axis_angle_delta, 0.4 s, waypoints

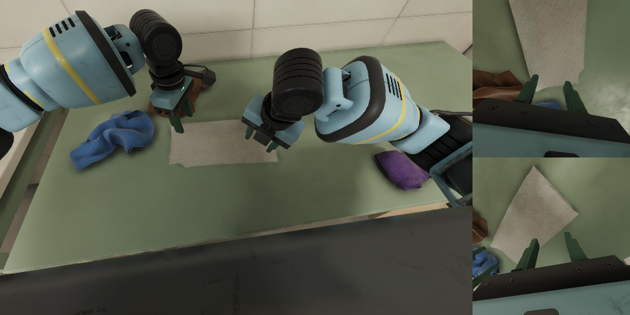R 462 -107 898, 26 10 -96, -59 -77 -24, 50. L 562 79 892, 0 0 -100, -92 40 0, 50. Base. Head -8 58. Camera 188 -10 1279, 52 -7 -85, -14 -99 0

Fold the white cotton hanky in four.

right position: 1.0 3.6 -1.0; rotation: -0.39 0.06 0.92 13.7
left position: 2.2 -4.4 -0.8; rotation: 0.00 0.00 -1.00 27.2
base: 0.0 0.0 0.0
head: 0.1 -0.1
